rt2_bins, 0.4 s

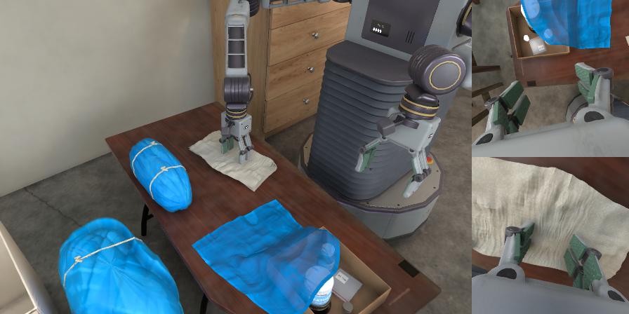R 604 -163 17, 1 0 -100, 15 -99 0, 67. L 582 315 236, 21 1 -98, 9 -100 0, 92. Camera 1156 531 724, -48 -61 -63, -78 62 0

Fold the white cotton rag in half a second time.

0 129 128 130 128 128 128 146 128 128 128 128 128 128 45
